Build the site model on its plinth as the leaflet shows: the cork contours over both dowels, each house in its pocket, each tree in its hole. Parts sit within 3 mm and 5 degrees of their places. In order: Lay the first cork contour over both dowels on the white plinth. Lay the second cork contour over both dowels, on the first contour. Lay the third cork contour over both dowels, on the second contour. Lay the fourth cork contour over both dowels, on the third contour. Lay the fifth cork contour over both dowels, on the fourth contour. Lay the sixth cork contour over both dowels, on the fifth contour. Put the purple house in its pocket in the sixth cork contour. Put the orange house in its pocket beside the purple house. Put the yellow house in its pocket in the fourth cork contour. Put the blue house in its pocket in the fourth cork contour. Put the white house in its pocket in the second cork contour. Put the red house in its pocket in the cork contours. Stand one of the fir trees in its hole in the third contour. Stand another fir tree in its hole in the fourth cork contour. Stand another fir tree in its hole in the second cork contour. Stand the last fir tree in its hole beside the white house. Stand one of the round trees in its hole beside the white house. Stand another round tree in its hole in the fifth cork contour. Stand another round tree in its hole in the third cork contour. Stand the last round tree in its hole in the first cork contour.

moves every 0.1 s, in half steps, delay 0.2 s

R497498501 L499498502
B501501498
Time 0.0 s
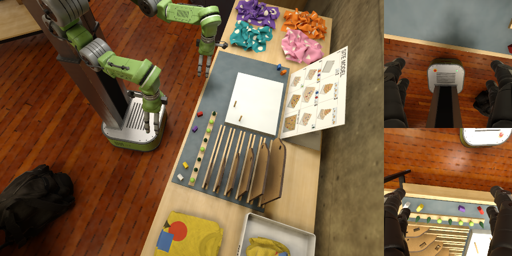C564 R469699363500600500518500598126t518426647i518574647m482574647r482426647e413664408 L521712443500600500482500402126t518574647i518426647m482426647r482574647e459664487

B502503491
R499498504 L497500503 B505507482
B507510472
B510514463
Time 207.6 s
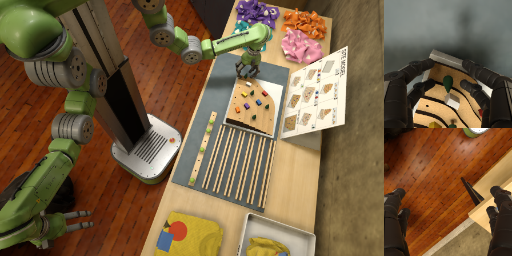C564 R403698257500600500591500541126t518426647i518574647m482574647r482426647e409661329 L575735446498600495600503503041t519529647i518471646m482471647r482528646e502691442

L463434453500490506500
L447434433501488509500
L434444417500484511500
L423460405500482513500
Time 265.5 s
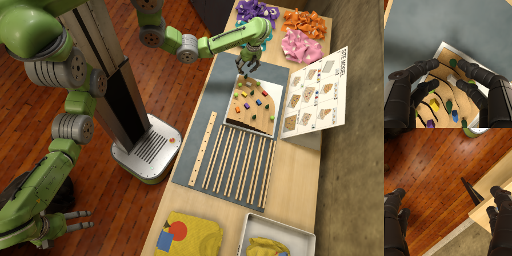C564 R403698257500600500591500541126t518426647i518574647m482574647r482426647e409661329 L570716440502600504598497520027t519522647i518479647m482478646r482522646e497680438

L481450474495500502500
L488470485
Re500502500 L496488494e494474500
L498496499e500486500
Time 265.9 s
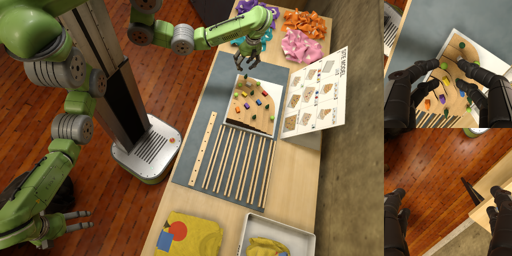C564 R403698257500600500591500541126t518426647i518574647m482574647r482426647e409661329 L566703433501600500598499520027t519522647i518479647m482478646r482522646e494669437

Le502496501
hold
hold
hold
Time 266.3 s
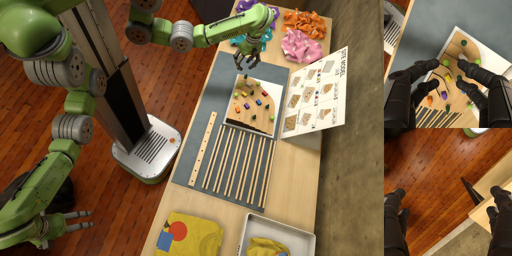C564 R403698257500600500591500541126t518426647i518574647m482574647r482426647e409661329 L565702433500600500598500520027t519522647i518479647m482478646r482522646e493667437

hold
hold
hold
hold
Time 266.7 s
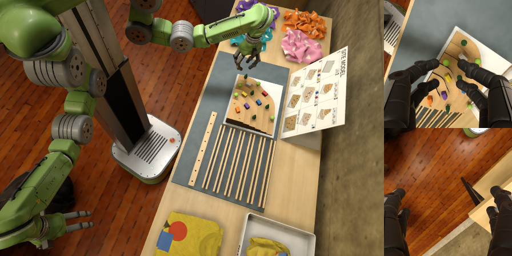C564 R403698257500600500591500541126t518426647i518574647m482574647r482426647e409661329 L565702433500600500598500520027t519522647i518479647m482478646r482522646e493667437

hold
hold
hold
hold
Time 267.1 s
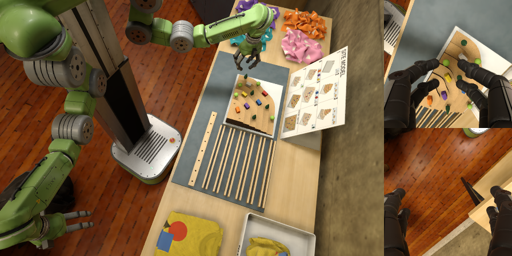C564 R403698257500600500591500541126t518426647i518574647m482574647r482426647e409661329 L565702433500600500598500520027t519522647i518479647m482478646r482522646e493667437

done
